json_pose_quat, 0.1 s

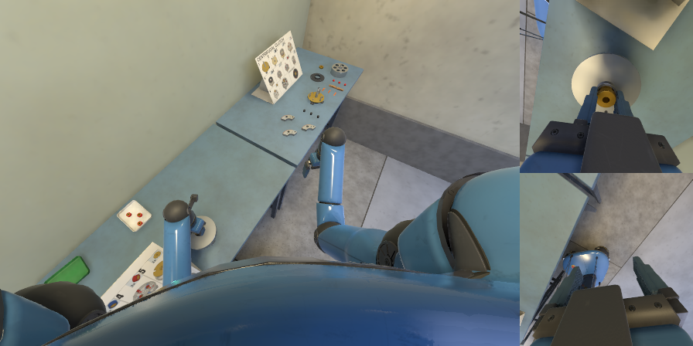R 475 -323 179, 0 0 -100, 0 -100 0, 94. L 331 209 102, 0 0 -100, 46 89 0, 33. Base. Camera 96 -11 895, 50 -8 -86, -17 -99 0
{"right": {"position": [0.475, -0.323, 0.179], "rotation": [0.001, 1.000, 0.000, 0.001], "gripper": 0.094}, "left": {"position": [0.331, 0.209, 0.102], "rotation": [0.001, 0.235, 0.972, 0.000], "gripper": 0.033}, "base": [0.000, 0.000, 0.000]}

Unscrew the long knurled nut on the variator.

{"right": {"position": [0.475, -0.324, 0.179]}, "left": {"position": [0.331, 0.208, 0.101], "rotation": [0.001, 0.188, 0.982, 0.000], "gripper": 0.044}}
